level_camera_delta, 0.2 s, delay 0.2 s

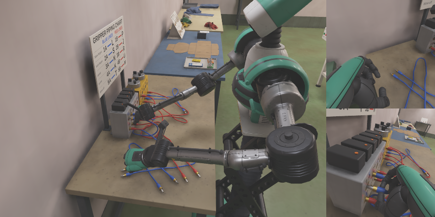R -147 715 1038, -43 88 22, 20 -15 97, 0, tips 16 36 105, 19 57 107, 7 45 63, -10 43 56, -22 42 51. L -84 637 655, 10 87 49, 98 1 -21, 13, tips 18 -27 106, 17 -67 108, 6 -43 74, -10 -40 66, -22 -39 59. Base. Camera 818, 0 53 85, 100 0 0

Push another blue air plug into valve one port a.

R507501499500500497499t504519489i504481487m500500500r500500500l500500500 L499501500500500500501t500500500i500500500m500500500r500500500l500500500 B500500500
